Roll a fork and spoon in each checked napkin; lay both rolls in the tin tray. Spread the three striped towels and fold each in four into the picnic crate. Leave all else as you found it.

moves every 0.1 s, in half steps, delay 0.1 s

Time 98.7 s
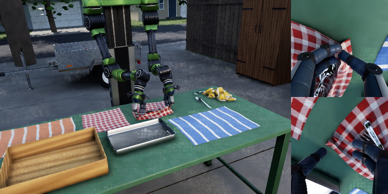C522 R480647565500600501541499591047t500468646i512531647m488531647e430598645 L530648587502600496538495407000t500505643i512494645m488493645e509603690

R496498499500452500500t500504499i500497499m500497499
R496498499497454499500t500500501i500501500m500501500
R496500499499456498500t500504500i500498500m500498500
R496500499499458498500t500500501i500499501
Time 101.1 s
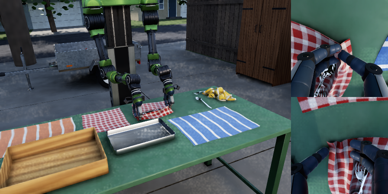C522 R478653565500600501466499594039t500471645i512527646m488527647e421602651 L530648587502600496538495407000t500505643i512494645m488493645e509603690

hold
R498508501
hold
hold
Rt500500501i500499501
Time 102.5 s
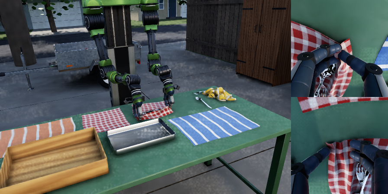C522 R478654564500600500466500594035t500474645i512526646m488526646e421602650 L530648587502600496538495407000t500505643i512494645m488493645e509603690

Rt500517493i500485496m500486496
Rt500515494i500487496m500487496
Rt500508498i500492498m500491498
Rt500500502i500498501m500497501
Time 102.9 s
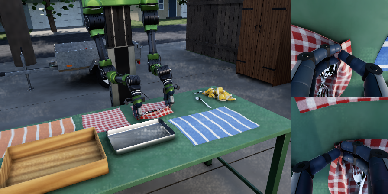C522 R478655565500600501466499594000t500495638i512510642m488510642e421602651 L530648587502600496538495407000t500505643i512494645m488493645e509603690

Rt500498502i500499501m500500501
Rt500493504i500503502m500504502
Rt500488505i500508503m500508503
Rt500487505i500509504m500510504
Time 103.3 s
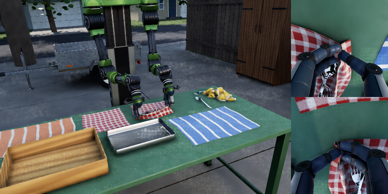C522 R478655565500600501466499594000t500493640i512509643m488509643e421602651 L530648587502600496538495407000t500505642i512494645m488493645e509603690

R499504503t500488505i500509504m500509504
Rt500490503i500508503m500508503
Rt500491503i500507503m500507502
Rt500492502i500507502
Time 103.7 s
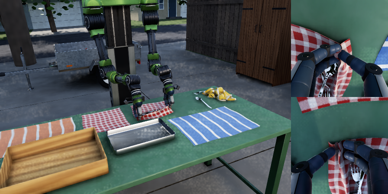C522 R478654565500600500466500594016t500483645i512516646m488516646e421602651 L530647587502600496538495407000t500505642i512494645m488493645e509603690

Rt500493502m500506501
Ri500506502
Rm500503501
hold
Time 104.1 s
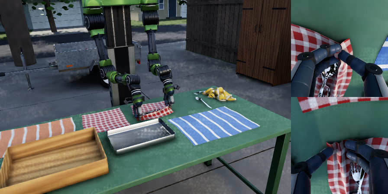C522 R478653565500600500466500594023t500479646i512519647m488521647e421602651 L530648587502600496538495407000t500505642i512494645m488493645e509603690

Rt500502500i500499500m500498500
R497510503503500501500t500511496i500492497m500491497
R497510503505500502500t500520492i500485495m500485495
Rt500522490i500483494m500483494
Ri500487495m500487495
R501502502503498501500t500510496i500490497m500491497
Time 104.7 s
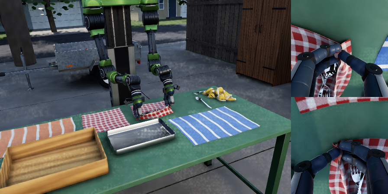C522 R478655565499600502466497594000t500495640i512508643m488508643e421602650 L530648587502600496538495407000t500505642i512494645m488493645e509603690

hold
hold
Ri500489496m500491496
Rt500509496i500490497m500492497
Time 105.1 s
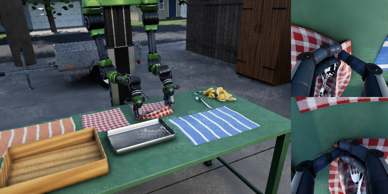C522 R478654565498600503465496594000t500496640i512508643m488507643e422601649 L530647587502600496538495407000t500505642i512494645m488493645e509603690

Rt500508497i500491497m500493498
Rt500507497i500492497m500494498
Rt500506498i500493498
Rt500504499i500494499m500496499
Rt500502499i500495499m500497499
Rt500501500i500496499m500498499
Rt500500501i500498500m500499500
Rt500503499i500495499m500497499
Rt500508496i500492497m500493497
Rt500509496i500491497
Rm500493497
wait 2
R499500503m500492497
R499496503 L501500502497500499500
R498488505497502497500 L501498502
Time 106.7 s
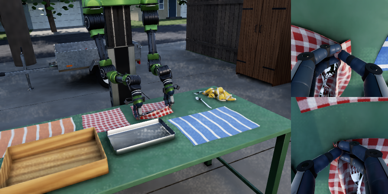C522 R478654565498600503465496594000t500495642i512507645m488507644e422601649 L530648587502600496538495407000t500505642i512494645m488493645e509603690

R497478510492502496500 L499498504496500499500
R494472513487500494500t500509496i500491496 L499496504496500499500
R493472515483500493500 L498496507493500498500
R491476518480500492500 L498494507492500496500
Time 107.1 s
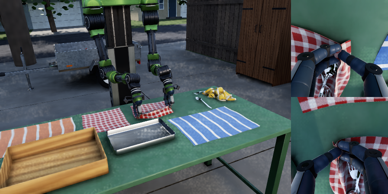C522 R477651566501600499466501594000t500495642i512507645m488507644e420602652 L530648587502600494538493408000t500505642i512494645m488493645e509604692

R492478520478500491500t500510495i500490496 L497496510490500495500
R492480524473500488500 L495494515480500492500
R489482529468500486500 L493492522470500487500
R489486534463500485500m500492497 L489492529463500485500
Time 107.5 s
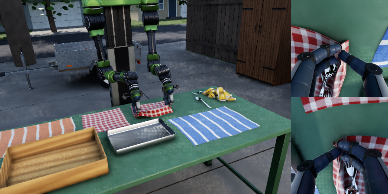C522 R476648569506599486466516593000t500495642i512507645m488507645e415605659 L530647588505599486537485408000t500505642i512494645m488493645e508605696

R487488536461500484500 L488492532461500484500
R487494534463500485500 L490496531462500484500
R489500534465500485500m500492496 L489502529463500485500
R488506532468500486500 L490508527465500485500
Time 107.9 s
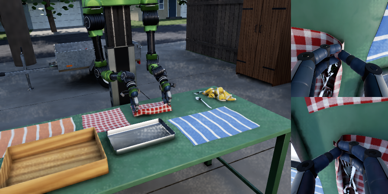C522 R474646574514593465469538587000t500495642i512506645m488506645e406607672 L528646593514593465535462414000t500505642i512494645m488493645e506607711

R490510531468500486500 L490510527468500486500
R490512527473500488500 L491510522474500488500
R495510521480498492500 L491508518480502492500
R496506514488498496500 L495506510
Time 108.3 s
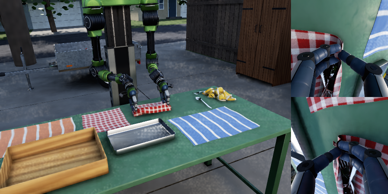C522 R473647578520584450472554579000t500495642i512506645m488506645e397607681 L527647596521584450532446422000t500505642i512494645m488493645e505607723

hold
R499502503
hold
hold
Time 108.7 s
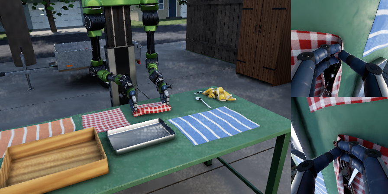C522 R473648579522582447472557577000t500495642i512506645m488506645e395606683 L527648597521582447531443424000t500505642i512494645m488494645e505606726

L499498503
hold
hold
hold
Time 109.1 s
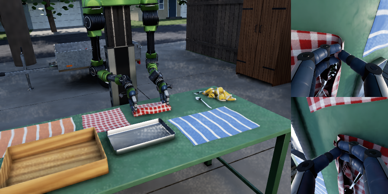C522 R473648579522582447472557577000t500495642i512506645m488506645e395606683 L527648597521582447531443424000t500505642i512494645m488494645e505606726

hold
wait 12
R498502505497500499500 L498502505497500499500
R497504510495500498500 L495504510495500498500
R496508512495500498500 L494506513493500498500
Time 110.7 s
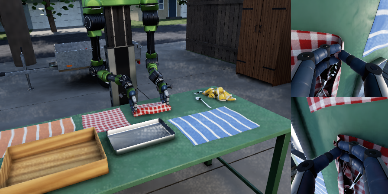C522 R473648579522581446472558577000t500495642i512506645m488506645e395606683 L527648597522582447531442424000t500505642i512494645m488494645e505606726

R496508514492500496500 L495506515492500496500
R496508512492500496500 L495508515492500496500
R496508512492500496500 L496508514492500496500
R494508513493500498500 L496508514493500498500
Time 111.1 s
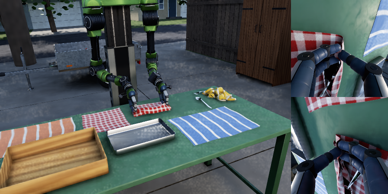C522 R472649581523579443474561574000t500495642i512506645m488506645e393606685 L526649599523579443530439427000t500505642i512494645m488494645e505606729

R496508512493500498500 L496506512493500498500
R497506510 L497504510
hold
hold
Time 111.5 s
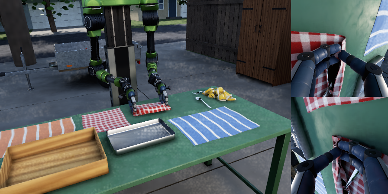C522 R472651582524577441474564572000t500495642i512506645m488506645e391606686 L525650600524577441529436429000t500505642i512494645m488494645e505606731

hold
L499498503
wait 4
Li500507497
Rt500505498i500495498m500496498 Lt500497499i500503499m500503499
Rt500495501i500503500m500504500 Lt500505502i500496501m500496501
Rt500489503i500509501m500509502 Lt500511503i500491502m500491502
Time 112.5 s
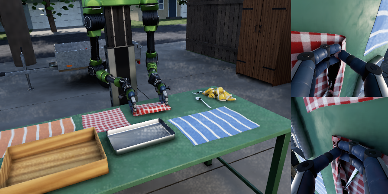C522 R472651582524577440474564572000t500495642i512506645m488507645e391606686 L525650601524577441529436429000t500506643i512493645m488493645e505606732

Rt500487503i500510501m500510502 Lt500512503i500490502m500490502
Rm500507502 Lt500508501i500493501m500493501
Rt500497501i500503501
Li500499500m500496501
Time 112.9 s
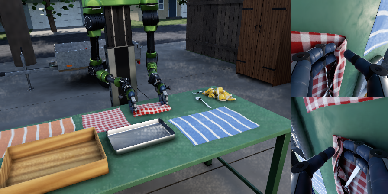C522 R472651582524577440474564572016t500483645i512516646m488516647e391606686 L525650601524577441529436429015t500517645i512484647m488485646e505606732

Lm500499500
hold
hold
hold
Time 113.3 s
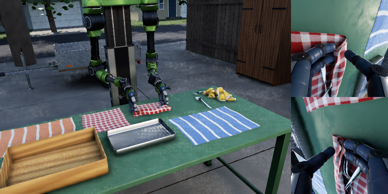C522 R472651582524577440474564572016t500483646i512516647m488516647e391606686 L525650601524577441529436429017t500517645i512484647m488484646e505606732

R496496506t500499500 L498498505
R495492510502500499500i500501500m500501500 L496494512502500499500t500501500i500499500m500499500
R491488518504500501500 L494492519504500501500
R489486523508500504500t500499500i500502500m500501500 L493488524508500504500
R487486530512500504500i500501500m500501500 L493488528510500505500i500499500
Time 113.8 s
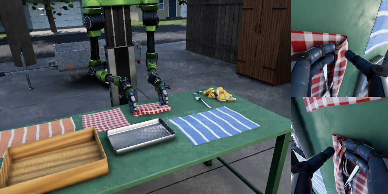C522 R471650584524577441474563573017t500482646i512517647m488517647e390605687 L525649602524578442529437428018t500518645i512483647m488483646e505606733

R488486532515500505500t500499500i500501500m500501500 L491486529515500505500t500501500i500499500m500499500
R489486536517502507500t500499500 L492488531519500506500
R492486539522504507500t500499500i500501500m500501500 L491486529522502507500i500499500m500499500
R496486544529506509500 L494486530526506508500
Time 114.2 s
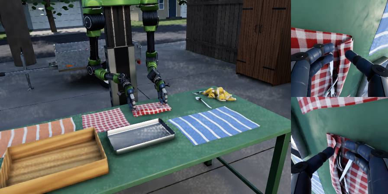C522 R469648589521583448473556578020t500481646i512518647m488518647e388605689 L524648607521583448531444423020t500519645i512482647m488482646e505605735

R500486549533506510500 L494486530533508510500
R502486554537508510500 L494488532537510510500
R505488556540510511500t500499500i500501500m500501500 L494488530540510511500t500501500i500499500m500499500
R506488553538510512500 L493488528538512512500
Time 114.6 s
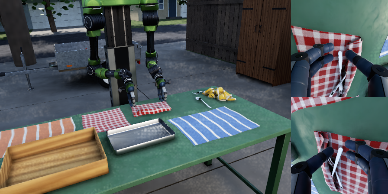C522 R469646597515592463474539588021t500481646i512518647m488518647e388605687 L523646612515592464531461413020t500519645i512482647m488482647e505605734

R505490545534508511500 L495488523534510511500
R502494531524506508500 L497492516522508507500
R502496516 L499494509512504504500
hold
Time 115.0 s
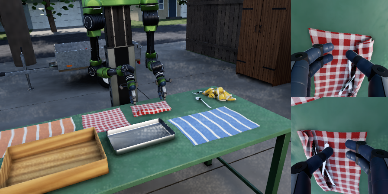C522 R469645604508598480476522595022t500480646i512519647m488519647e392606684 L522645616508598480527478406022t500520645i512481647m488481647e504606729

R499498503500500500500
hold
hold
hold
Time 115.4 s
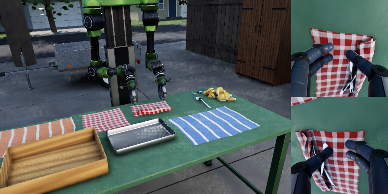C522 R469645605508598481476521595022t500480646i512519647m488519647e392606683 L522644616507598481527480406022t500520645i512481647m488481647e504606729

hold
R500500477505498502500t500498500i500502500m500502500 L505500485505498502500t500503500i500497500m500497500
R500500453510496505500t500497500i500503500m500503500 L512500468510496505500t500504500i500496500m500496500
R502500434515494505500t500497500i500503500 L518500455515494507500t500505500i500495500m500495500
R501502432515494507500t500497500i500503500m500503500 L518502454517494507500
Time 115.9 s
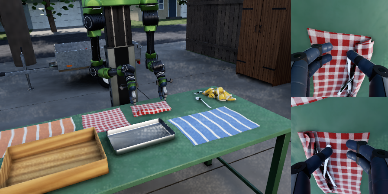C522 R469645600506598484475517595026t500478646i512521647m488521647e395606682 L523645613506599484528483406028t500523645i512478647m488478647e504607725

R501504436513494508500 L518504455515494507500t500504500i500496500m500496500
R499504443511494507500t500497500i500503500m500503500 L516504461515494505500t500504500i500496500m500496500
R499504449510496505500t500498500 L511504466512494504500
R497504456510496503500 L509504471510496505500t500503500i500497500m500497500
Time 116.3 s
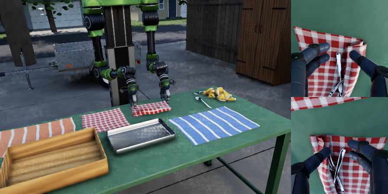C522 R470646590503600492471508595032t500475646i512524647m488524647e404607674 L526646606503600494532493406037t500528645i512474647m488474647e506607712

R500506464508496504500 L509506478508496504500
R499508473 L509508482506498504500
R500508483503498503500 L505510490504498501500
R499510492 L502510495
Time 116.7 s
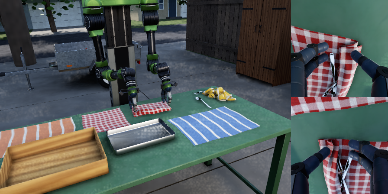C522 R469647584501600497469504595034t500474646i512525647m488525647e409607668 L527647602500600498534498406041t500530645i512471647m488471647e507606704

R499516498 L500516500
R498522501 L500522500500500500500
R498526501 L498526501
R498528501 L498528501
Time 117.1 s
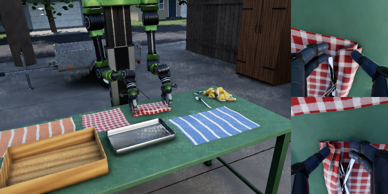C522 R469650583500600497469503595034t500474646i512525647m488525647e409606667 L527650602501600499534499406042t500530645i512471647m488471647e507606703

R500524500 L499524503
R501518502 L501518502
hold
hold
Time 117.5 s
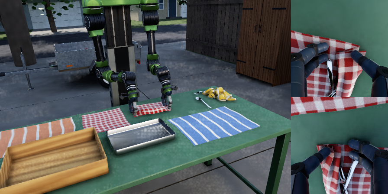C522 R469653583500600497469503595034t500474646i512525647m488525647e409606668 L527653602500600499534499406042t500530645i512471647m488471647e507606704

Ri500501500m500501500
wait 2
R500506500t500495499i500505500m500506500 Lt500505500i500495500m500495500
R501506496502500499500t500494500i500506501m500507501 Lt500506500i500494500m500494500
R502506493t500490500i500510501m500510501 L500504500t500510500i500490500m500490500
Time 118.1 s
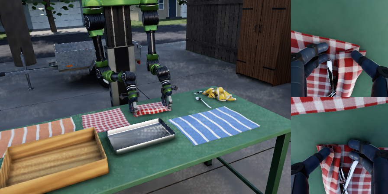C522 R469654583501600497469503595035t500473645i512525646m488525646e409606667 L527654602500600499534499406043t500531645i512471647m488471646e507606703

R502506493i500510501m500510501 L501504502503500501500t500507500
R502506495t500491500i500512500m500513501 Lt500507500i500487500m500487500
R501506496503500501500t500492500i500512500m500512501 L499502503t500503500i500488500m500488500
R501506497t500492500i500513500m500513501 Lt500504500i500487500m500487500
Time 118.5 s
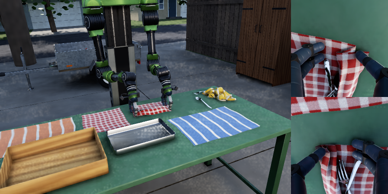C522 R470654581501600498469502595051t500464645i512532646m488533646e410606666 L528654601500600500534500406060t500540645i512463646m488463646e508606703

R499506498t500496500i500512500m500513501 Lt500505501i500489500m500489500
R499504498t500501500i500509500m500512500 L500502500500500500500t500506501i500491500m500491500
R499504498t500501500i500507500m500512500 Lt500507500i500493499m500493499
R499504496500500500500i500501500m500504500 Lt500507500i500498500m500501500
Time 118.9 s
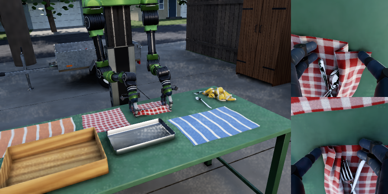C522 R470654580500600500469500595069t500457645i512546646m488542646e411606664 L527654601500600500535500406078t500544646i512449646m488449646e508606703

Rt500502500i500498501m500499501 Lt500507499i500502500m500504500
R499504498t500498500i500496501m500496501 L498502501503500501500t500501500i500502501m500502501
R499504498t500501500i500499500m500499500 Lt500493500i500506501m500505501
Rt500499500i500498500m500498500 Lt500487500i500508501m500507501
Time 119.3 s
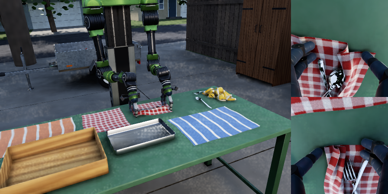C522 R471654580500600500469500595071t500459645i512548646m488546646e412606664 L527654601500600501535501406086t500551645i512447646m488449646e508606702

R499504498t500499500i500496500m500498500 L500502500t500487500i500509501m500508501
Rt500497500i500495500m500497500 L501502502i500507500m500507500
Li500506500m500506500
R498504501500500500500t500497501i500495501m500496501 Lt500497500i500505500m500505500
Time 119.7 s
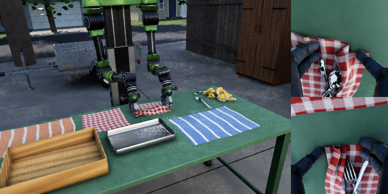C522 R471654579500600500469500595071t500458645i512547646m488546646e412606664 L527654601499600501535501406067t500539645i512455647m488455647e508606702

Ri500495501 Lt500497500i500504500
R498504501t500498500i500495500m500496501
Rt500498500i500495500 Lm500502500
Lm500502500
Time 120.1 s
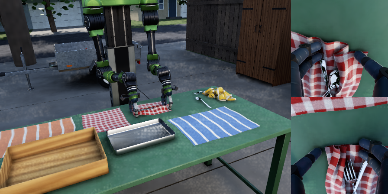C522 R471654579500600501469500595070t500456646i512544647m488543647e412606663 L528654601499600501535501406061t500537645i512459647m488458647e508606702

hold
hold
R499492503t500502500i500497500
R499480503t500508500i500494500m500494500
R499472504t500516498i500489499m500488499
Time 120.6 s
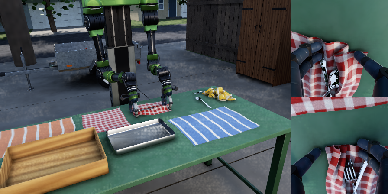C522 R471654579500600501469499595069t500456646i512540647m488543647e412606663 L528654601499600501535501406060t500536645i512459647m488459647e508606702

R499472504t500519497i500486498m500486498
R498482507t500498500i500502500m500500501
R499490509t500495501i500504501m500502501
R499496509
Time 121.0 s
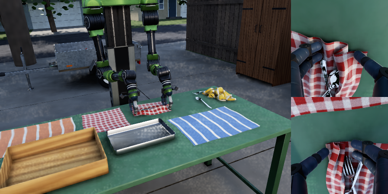C522 R470650580500600500469500595042t500471644i512529645m488531646e412606664 L528654601499600501535501406059t500536645i512459647m488459647e508606702

R498498511498500501500t500500501i500500501m500499500
R496500512t500506499i500495499m500495499
R496498512t500503500i500497500m500496500
R496498512m500499500
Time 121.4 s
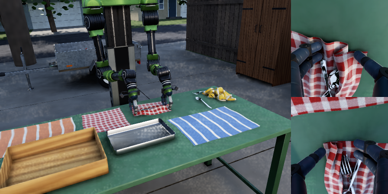C522 R470649581500600500469500595050t500467645i512533647m488533647e411606665 L528654601499600501535501406059t500536645i512459647m488459647e508606702

R496498514t500509499i500493499m500493499
R496500514497500499500t500503500i500497500m500497500
R496500512t500503500i500495500m500495500
Rt500505499i500496499m500496499
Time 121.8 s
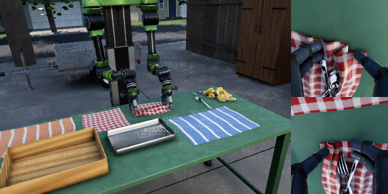C522 R470649583500600499469501595037t500473645i512528646m488528646e410606666 L528654601499600501535501406059t500536645i512460647m488459647e508606702

R498500505t500512497i500491498m500491498
R499504504t500502500i500498500m500498500
R499510504t500496501i500502501m500502501
R499518503t500493502
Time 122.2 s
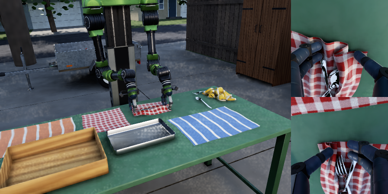C522 R469649584501600498469502595024t500480643i512522645m488522645e409606668 L528654601499600501535501406059t500536645i512460647m488459647e508606702

R499522503i500502501
R498522501
R500518500
R500512500
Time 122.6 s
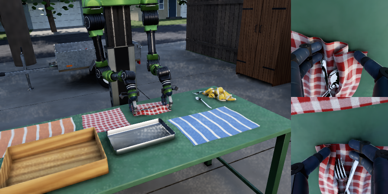C522 R469653584500600499469501595035t500474645i512525647m488525646e409606668 L528654601499600501535501406059t500536645i512460647m488459647e508606702

hold
hold
Rt500499501 Lm500501500
hold
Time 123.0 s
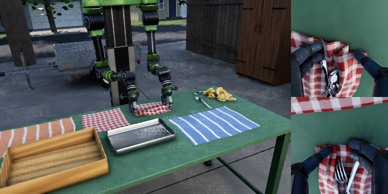C522 R469653584501600498469502595034t500475645i512526647m488526646e409606668 L528654601499600501535501406059t500536645i512460647m488460647e508606702

hold
R500506500t500494501i500504500m500504501 Lt500501500
R501506497503500501500t500492501i500505500m500505501 Lt500503500m500500499
R502506493t500489501i500508500m500508501 Lt500508500i500496500m500497500
R502506493t500491500i500505500 Lt500507500i500498500m500498500
R502506493503500501500t500487500i500505500m500511500 Lt500507500i500497500m500498500
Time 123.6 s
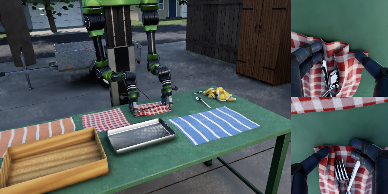C522 R470653583500600499469501595043t500470646i512531647m488529646e409606667 L528654601499600501535501406063t500539645i512459646m488459646e508606702

R500506494i500502500m500510500 Lt500503500i500499500m500501500
R501506496503500501500t500488500i500504500m500513500
R501506496t500489500i500505500m500512500 Li500501500
R499506496503500501500t500491500i500505500m500511500 Lt500493500i500505500m500505500
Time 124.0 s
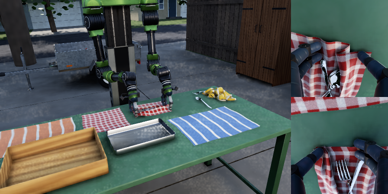C522 R470654582500600500469500595060t500460645i512535646m488538646e410606666 L528654601499600501535501406067t500543645i512459646m488459646e508606702

R499504496t500492500i500506500m500509500 Lt500487499i500510500m500510500
R499504498i500506500 Lt500479496i500515498m500515498
R499504498503500501500t500502500i500498500m500499500 Lt500482497i500514498m500514498
Rt500510500i500491500m500491500 Lt500490499i500510499m500511499
